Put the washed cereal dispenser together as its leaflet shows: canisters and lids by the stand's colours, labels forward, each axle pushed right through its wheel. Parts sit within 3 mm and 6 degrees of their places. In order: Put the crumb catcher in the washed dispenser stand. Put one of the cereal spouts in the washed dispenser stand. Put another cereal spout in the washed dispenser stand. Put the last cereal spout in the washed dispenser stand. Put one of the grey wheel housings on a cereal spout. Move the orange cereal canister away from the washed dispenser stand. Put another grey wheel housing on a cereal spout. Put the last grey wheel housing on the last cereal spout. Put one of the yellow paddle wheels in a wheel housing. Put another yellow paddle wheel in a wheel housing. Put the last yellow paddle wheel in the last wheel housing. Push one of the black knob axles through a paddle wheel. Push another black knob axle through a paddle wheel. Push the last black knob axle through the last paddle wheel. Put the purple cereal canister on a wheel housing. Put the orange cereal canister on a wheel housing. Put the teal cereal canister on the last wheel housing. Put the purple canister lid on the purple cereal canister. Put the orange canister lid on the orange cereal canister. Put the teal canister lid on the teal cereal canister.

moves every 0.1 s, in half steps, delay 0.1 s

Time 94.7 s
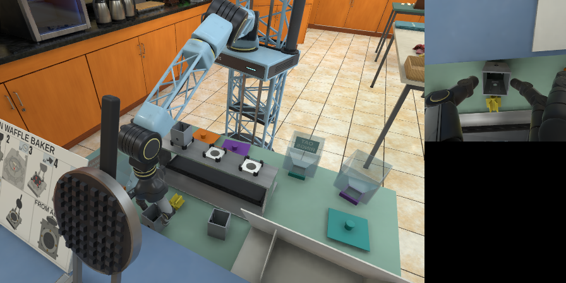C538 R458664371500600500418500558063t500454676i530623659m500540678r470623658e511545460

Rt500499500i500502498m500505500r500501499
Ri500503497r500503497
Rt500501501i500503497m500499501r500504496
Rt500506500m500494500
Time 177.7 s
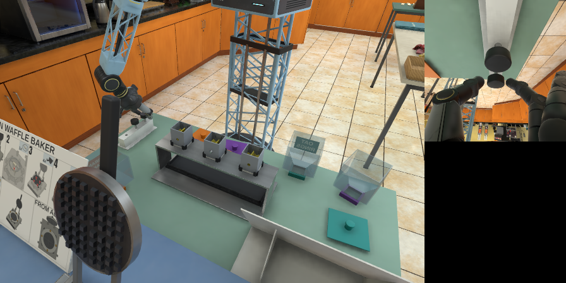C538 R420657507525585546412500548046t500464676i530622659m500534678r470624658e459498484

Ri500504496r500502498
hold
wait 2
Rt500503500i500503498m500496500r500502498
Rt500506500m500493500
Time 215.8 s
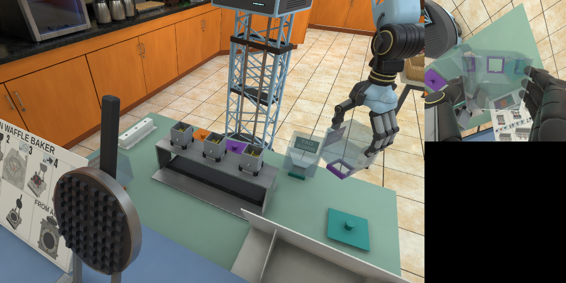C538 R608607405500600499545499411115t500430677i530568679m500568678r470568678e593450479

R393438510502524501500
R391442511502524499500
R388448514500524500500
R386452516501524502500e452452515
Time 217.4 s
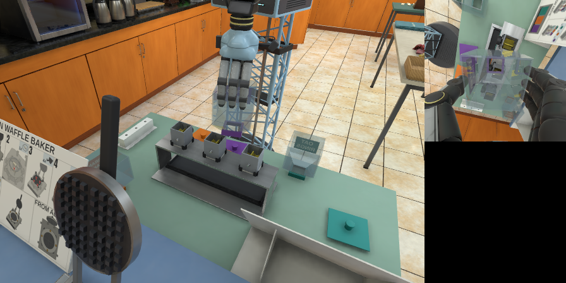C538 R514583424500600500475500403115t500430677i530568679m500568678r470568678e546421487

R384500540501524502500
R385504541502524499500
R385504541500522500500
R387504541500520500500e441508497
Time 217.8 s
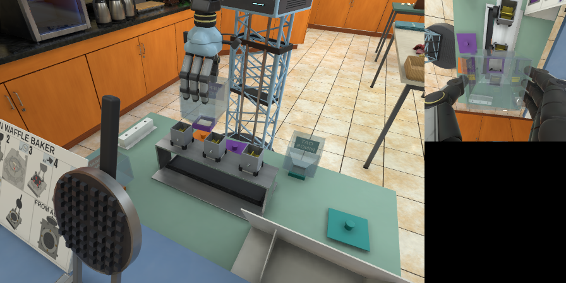C538 R491583432500600500459500409115t500430677i530568679m500568678r470568678e533421487

R404504536501512502500
R426504526501506502500
R459508515
R485510506
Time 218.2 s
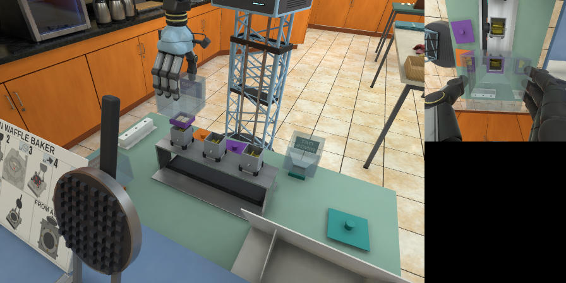C538 R475585438499600500453500412115t500430677i530568679m500568678r470568678e524423486

R500510500
R504508499
R500506500
R501506502
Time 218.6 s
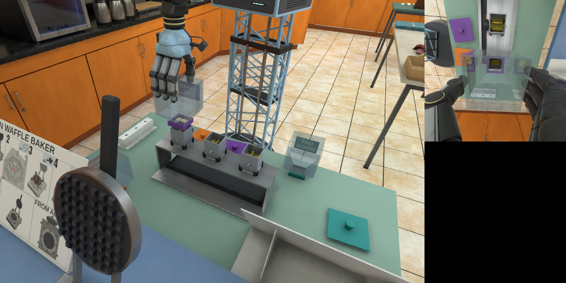C538 R475587438499600500453500412115t500430677i530568679m500568678r470568678e523424485

hold
R502502499
R500500500
hold
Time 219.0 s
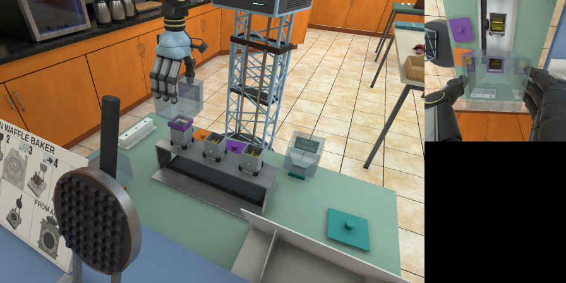C538 R475588438499600500453500412115t500430677i530568679m500568678r470568678e523425485

R500498500499500498500
hold
hold
hold
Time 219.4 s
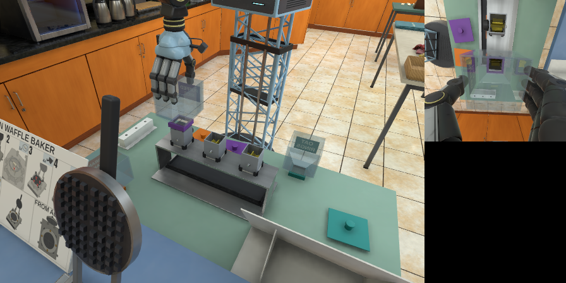C538 R475588438500600500453500412115t500430677i530568679m500568678r470568678e522425485

R501500502
R502504501
R504508501
R504508499
R500508500
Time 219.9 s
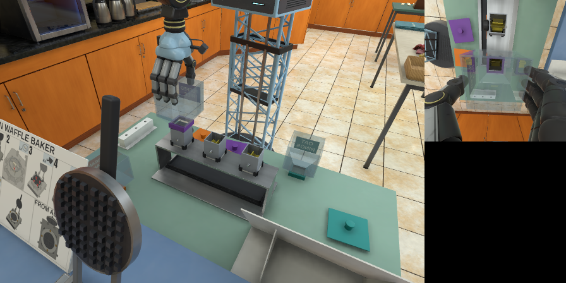C538 R475589438500600500453500412115t500430677i530568679m500568678r470568678e522425484

R498508501
R499510502
R501512502
R500498500
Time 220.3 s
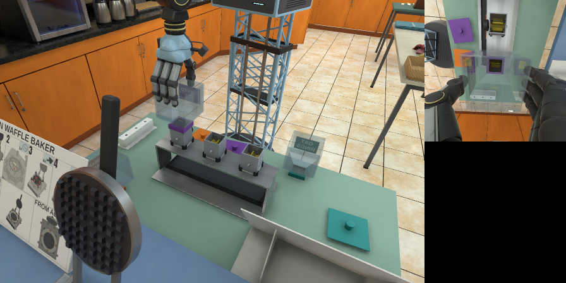C538 R475590438500600500453500412115t500430677i530568679m500568678r470568678e522426483

hold
hold
hold
hold
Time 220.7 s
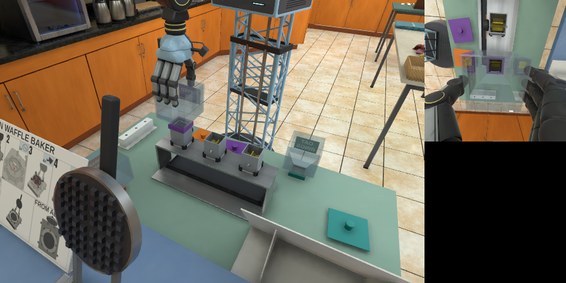C538 R475590438500600500453500412115t500430677i530568679m500568678r470568678e522426484

hold
R501494502
R501490502
R500490500
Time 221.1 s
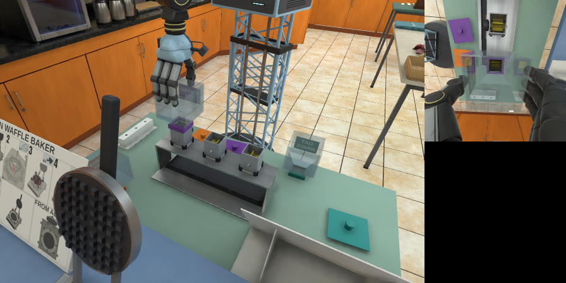C538 R475590438500600500453500412115t500430677i530568679m500568678r470568678e522425484

hold
R500496500
hold
hold
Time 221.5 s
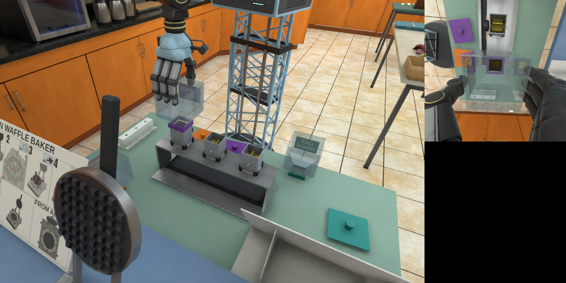C538 R475589438500600500453500412115t500430677i530568679m500568678r470568678e522425485

hold
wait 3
R498498501
R496498501499500498500
R496500501499500496500
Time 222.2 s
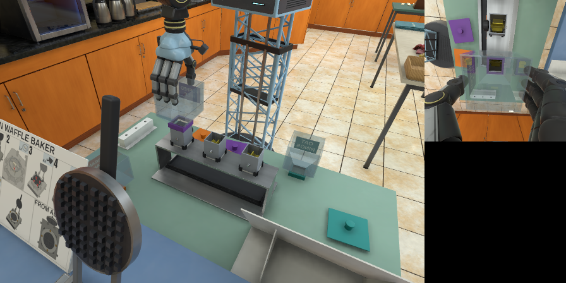C538 R475589438500600500453500412115t500430677i530568679m500568678r470568678e522425485

R496504501
R500508500
R502510499
R500510500
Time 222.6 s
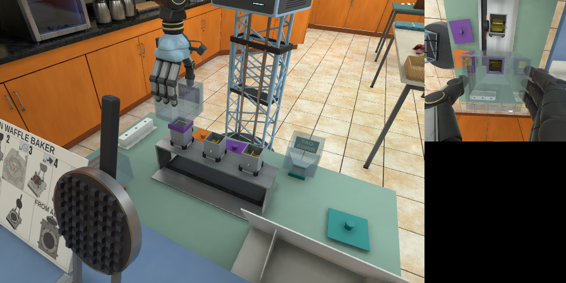C538 R475590438502600500453501412115t500430677i530568679m500568678r470568678e520426484

R499510502
R501508502
R500508500
R500508500
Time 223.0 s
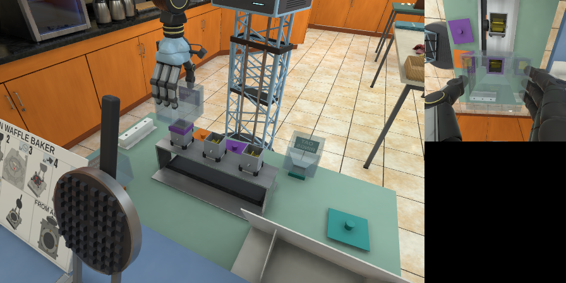C538 R475592438502600500453501412115t500430677i530568679m500568678r470568678e519427484

R498510501
R500506500
R500506500
R500498500
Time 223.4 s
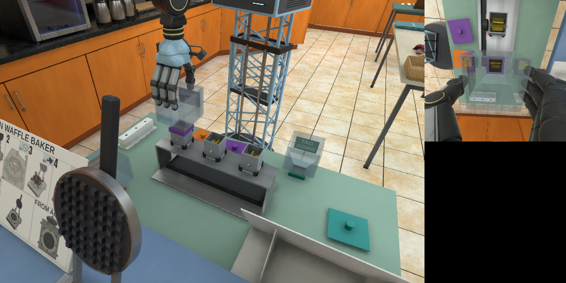C538 R475594438502600500453501412115t500430677i530568679m500568678r470568678e518428483

hold
hold
hold
hold
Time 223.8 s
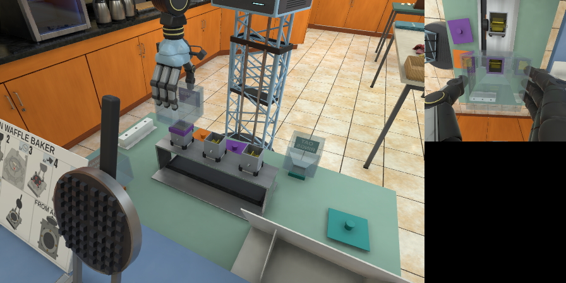C538 R475593438502600500453501412115t500430677i530568679m500568678r470568678e518428483

hold
hold
hold
hold
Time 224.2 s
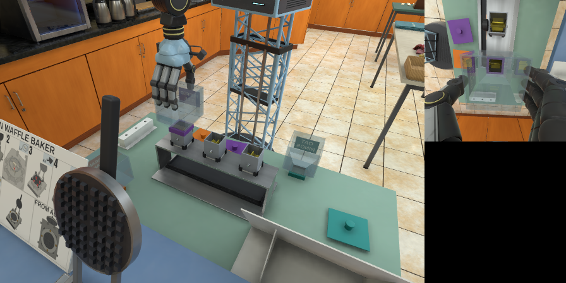C538 R475593438502600500453501412115t500430677i530568679m500568678r470568678e518428483

R500502500t500515501i500492501m500492501r500491501
Rt500504500i500498500m500498500r500497500
Rt500499500i500501500m500501500r500501500
hold
Ri500501500m500501500r500501500
Rt500500501i500501500m500501500r500501500
R500492500t500497500i500504500m500504500r500504500
R500482500t500493500i500507500m500507500r500507500
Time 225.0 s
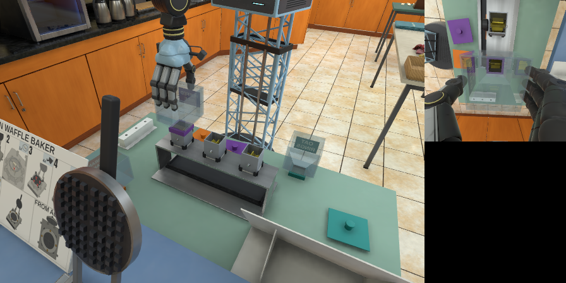C538 R475594438502600500453501412120t500427676i530570679m500570678r470570678e518428483

R500470500t500493500i500508500m500507500r500507500
R501464502i500505500m500505500r500505500
R501464502
R500468500
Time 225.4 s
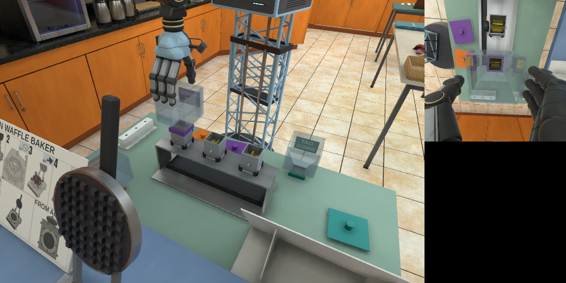C538 R475587438501600500453500412134t500420676i530577679m500577678r470577678e520424486

R500480500
hold
hold
hold
R481486493500482500500t500499500i500502500m500502500r500502500
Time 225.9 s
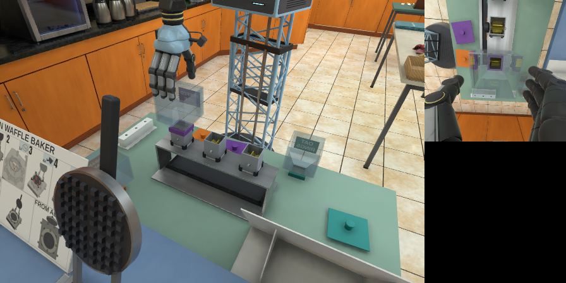C538 R475584438502600500453500412135t500419676i530577679m500577678r470577678e521422488

R460474484500464500500
R429476467498448501500
R407492457498438499500
R393514448500432500500e413550486
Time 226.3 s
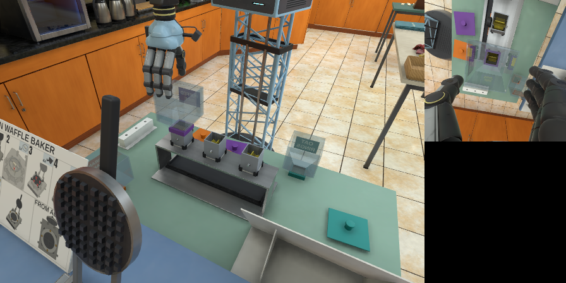C538 R465580433501600500479500402138t500418676i530579679m500579678r470579678e511423489

R388532445500432500500e413566476
R392548444498436501500e410578475
R396560445496440501500e407586479
R402572450496442501500e412598480
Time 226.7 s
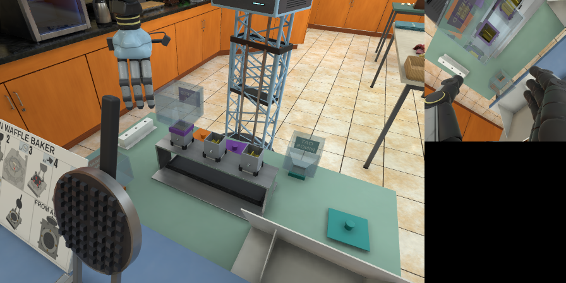C538 R445585423502600501521500402138t500418676i530580679m500579678r470579678e497434485

R406580453498444501500
R413590455499448502500
R421598459497450503500
R429604465496452501500
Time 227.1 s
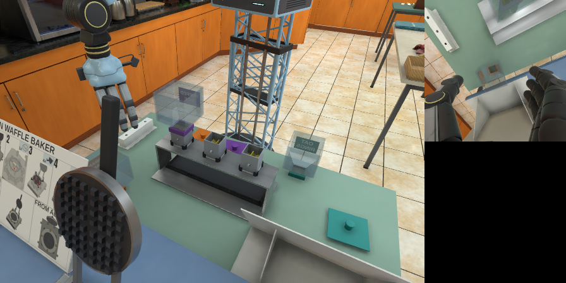C538 R424604412501600501562500421138t500418676i530580679m500579678r470579678e477463480

R436604472496456501500
R455594479496464501500
R471580485497474503500
R488554493497484503500
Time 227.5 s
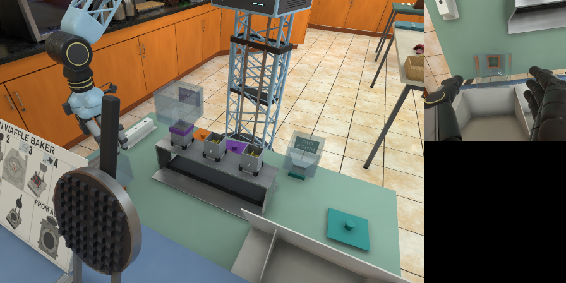C538 R412623407501600501582499443138t500418676i530580679m500579678r470579678e467486479

R499534496
R501518498
R502512499
hold
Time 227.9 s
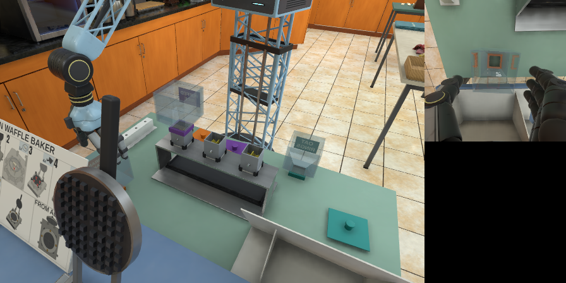C538 R411630406500600500585500447138t500418676i530580679m500579678r470579678e466490479

hold
R500500500
hold
hold
hold
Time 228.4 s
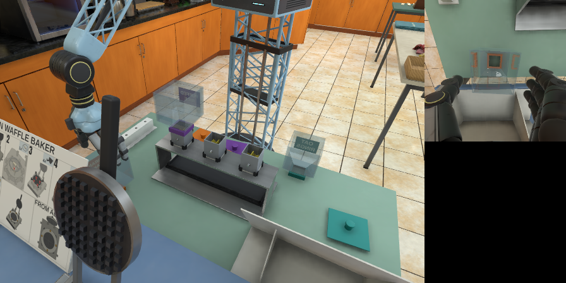C538 R411631406500600500585500447138t500418676i530580679m500579678r470579678e466491479

R499516504
R497534505502502499500
R497548505
R498546501t500503500m500498500r500499500
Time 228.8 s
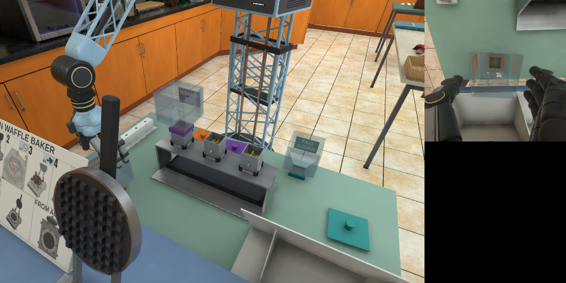C538 R411635407500600501584500446138t500418676i530580679m500579678r470579678e466494479

R501542502t500502500i500501500m500499500r500501500
R501534502t500505501i500499501m500498501r500498501
R500520500t500500499i500500499m500499500r500499500
Rt500501500i500497500m500498500r500497500
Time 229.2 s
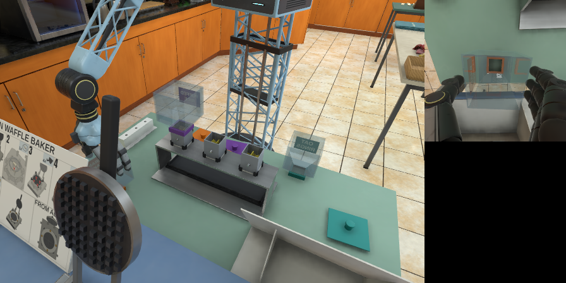C538 R410643407500600501584500446134t500421677i530580679m500578678r470579679e465502479

Rt500505501i500498500m500497500r500498500
Rt500513502i500494501m500493501r500494501
Rt500500499i500498500m500499500r500499500
Rt500500498i500496499m500497499r500496499
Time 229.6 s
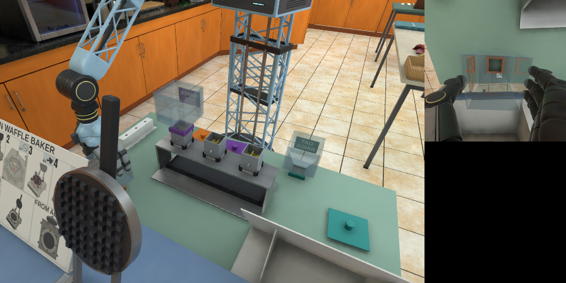C538 R410644407500600500584500446122t500428678i530575679m500573679r470575679e465503479

Rt500493498i500494499m500495499r500494499
Ri500491499m500491499r500491499
Rt500496500i500490500m500490500r500490500
Ri500495500m500501500r500495500
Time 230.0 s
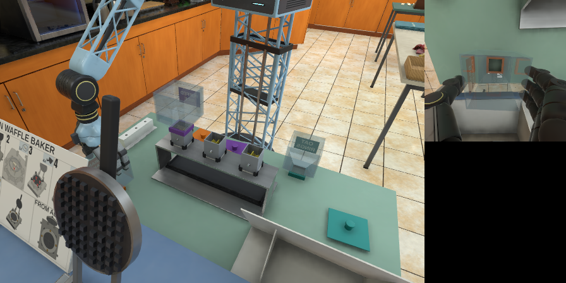C538 R411644407500600500584500446121t500422676i530566678m500566678r470566678e465503479

Ri500494500r500495500
Rt500509501i500498500m500497500r500498500
Rt500518502i500494501m500490501r500494501
Rt500525502i500490501m500485501r500490501
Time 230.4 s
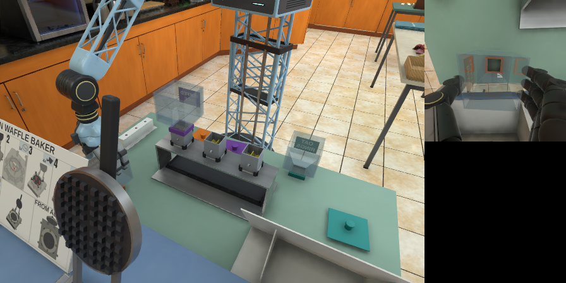C538 R410644407500600500584500446117t500424676i530564678m500564678r470564678e465503479

Rt500523502i500487501r500487501
Rt500523501i500484500m500486500r500484500
R500494500
R500470500
R500440500500502500500i500485500e510444497
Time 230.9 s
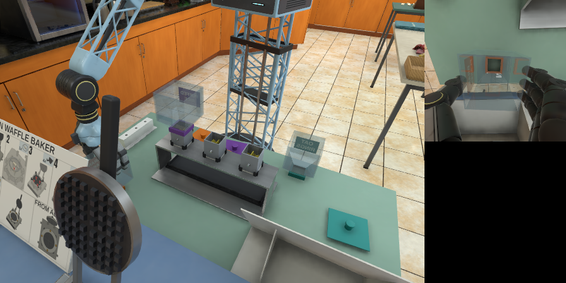C538 R411642407500600501584500446115t500426675i530564678m500564678r470564678e465501479

R504404499500510500500
R512382499500518500500
R518372497501524502500
R524374498502528499500
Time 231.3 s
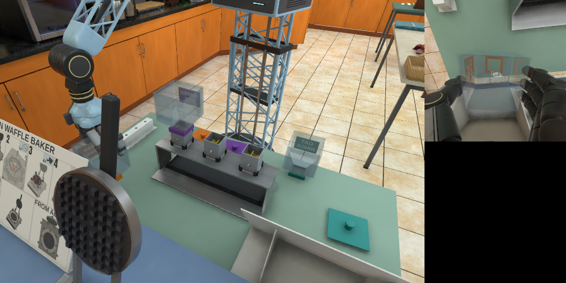C538 R412624406500600500579500439115t500426675i530564678m500564678r470564678e468487479

R534378497502530499500
R543380497502532499500
R551380497502534499500
R557384497502536499500e564408506
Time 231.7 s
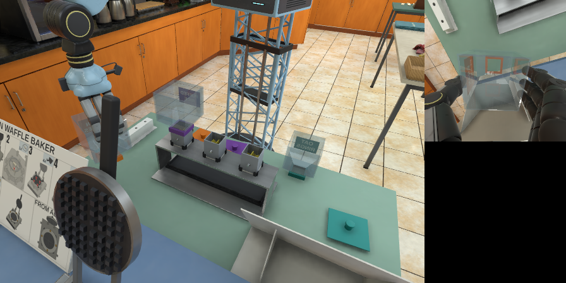C538 R421596406499600500562500421115t500426675i530564678m500564678r470563678e478459480

R564390499502538499500e570410506
R570394500502540499500e571414510
R577396502500540500500e572416514
R583402502499540498500e577422517
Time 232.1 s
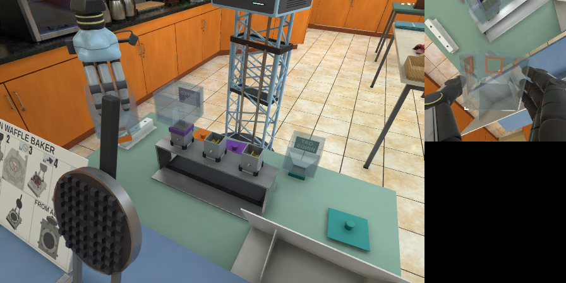C538 R433577406499600500541500409115t500426675i530564678m500564678r470564678e489445482

R588408505501542498500e579428518
R595414506502542499500
R601424506502544499500
R606430509502544499500
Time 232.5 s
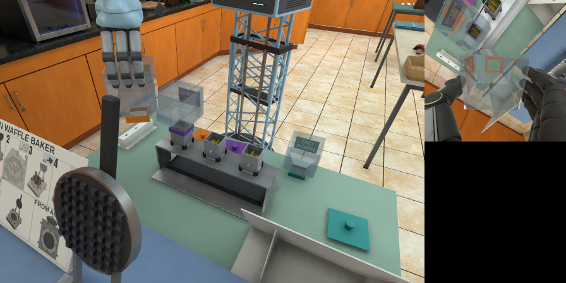C538 R454557407500600499508499400115t500426675i530564678m500564678r470563678e510426487

R611442513502544499500
R616454514502546499500
R619472520502546499500
R620490523502544499500
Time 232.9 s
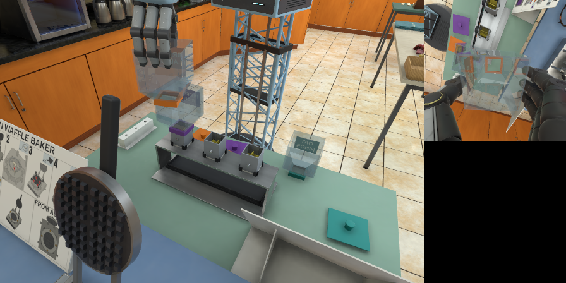C538 R474548410499600499479499402115t500426675i530564678m500564678r470563678e523417492

R616518529500538500500
R608544531500532500500e567492503
R587574532502520499500e548508487
R568594529e528522474
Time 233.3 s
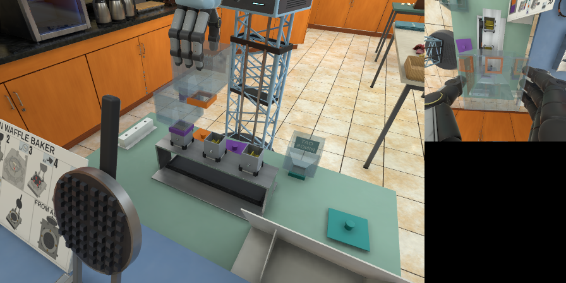C538 R499556416499600499453499411115t500426675i530564678m500564678r470563678e541412495

R543610528e509536462
R525612522e498544455
R511600518499500498500e490546457
R505580509e486540464
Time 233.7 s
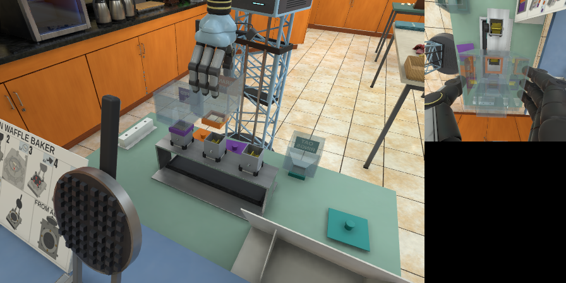C538 R506576421499600500453500412115t500426675i530564678m500564678r470563678e542419488

R501550504
R501524502
R500510500
R499508502
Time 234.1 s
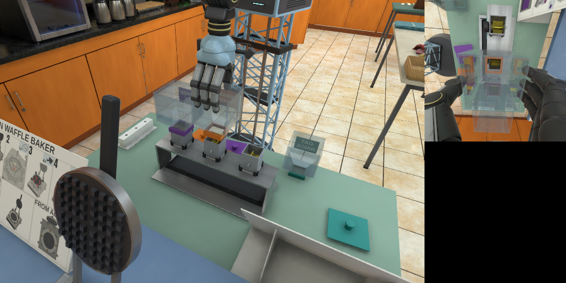C538 R506586421500600500453500412115t500426675i530564678m500564678r470563678e540425483

R498506501
R498504501
R500502500
R501502502
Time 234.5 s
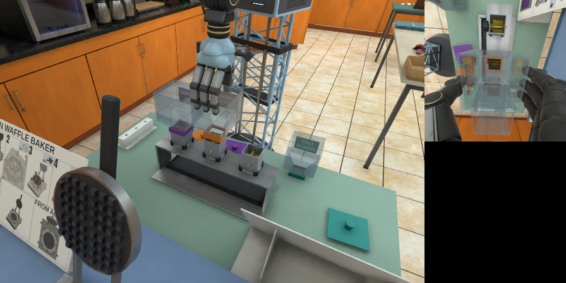C538 R506588421500600500453500412115t500426675i530564678m500564678r470563678e539426482

hold
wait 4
R501502502
R499504502
R499508504501502498500
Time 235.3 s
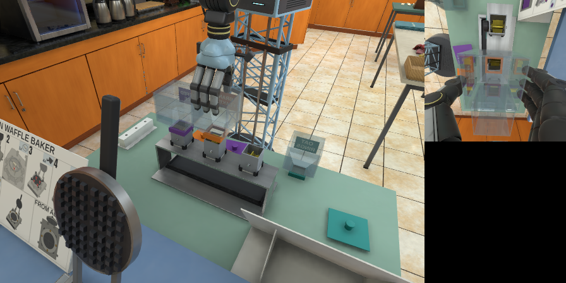C538 R506588421500600500453500412115t500426675i530564678m500564678r470563678e539426482

R499508502
R500510500
R500508500
R502510501
